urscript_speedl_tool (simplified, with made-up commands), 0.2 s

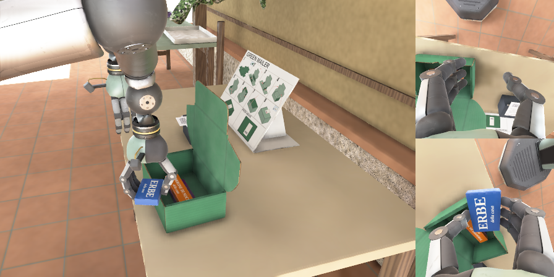R -133 498 684, -1 100 -1, -100 -1 6, 51, tips 0 -34 145, 23 35 147, 0 35 147, -23 35 147. L -241 433 924, -1 100 -1, -39 0 92, 70, tips 0 44 145, 23 -42 147, 0 -43 147, -23 -42 147. Base. Camera 631, 1 47 88, 100 -1 0

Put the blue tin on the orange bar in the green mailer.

right: speedl(in_tool([-0.216, -0.097, 0.007, 0.04, 0.01, -0.71]), a=5)
right: rq_move(182)
right: set_thumb([0.000, 0.000, 0.000])
right: set_index([0.000, 0.000, 0.000])
right: set_middle([0.000, 0.000, 0.000])
right: set_ring([0.000, 0.000, 0.000])
left: speedl(in_tool([0.002, 0.001, -0.001, 0.00, 0.00, 0.00]), a=5)
left: rq_move(113)
left: set_thumb([0.000, 0.000, 0.000])
left: set_index([0.000, 0.000, 0.000])
left: set_middle([0.000, 0.000, 0.000])
left: set_ring([0.000, 0.000, 0.000])
set_base([0.000, 0.000, 0.00])
